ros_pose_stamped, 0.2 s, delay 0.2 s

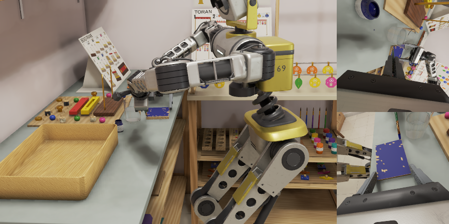R 300 -301 17, 13 73 -67, 98 -18 0, 89. L 377 -105 90, -12 -77 -63, -11 -62 78, 5. Base. Camera 506 1539 591, -13 -94 -31, -99 14 -4
right_pose: {position: {x: 0.3004, y: -0.3009, z: 0.0173}, orientation: {x: -0.701, y: -0.587, z: -0.311, w: 0.260}}
right_gripper: {position: 0.0888}
left_pose: {position: {x: 0.3771, y: -0.1048, z: 0.0898}, orientation: {x: 0.899, y: -0.076, z: -0.032, w: 0.431}}
left_gripper: {position: 0.0053}
base: {forward: 0.0000, left: 0.0000, turn_left: 0.000}

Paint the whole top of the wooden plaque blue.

right_pose: {position: {x: 0.3005, y: -0.3013, z: 0.0173}, orientation: {x: -0.701, y: -0.587, z: -0.311, w: 0.259}}
right_gripper: {position: 0.0789}
left_pose: {position: {x: 0.3780, y: -0.0978, z: 0.0988}, orientation: {x: 0.903, y: -0.077, z: -0.032, w: 0.421}}
left_gripper: {position: 0.0000}
base: {forward: -0.0002, left: 0.0000, turn_left: 0.000}
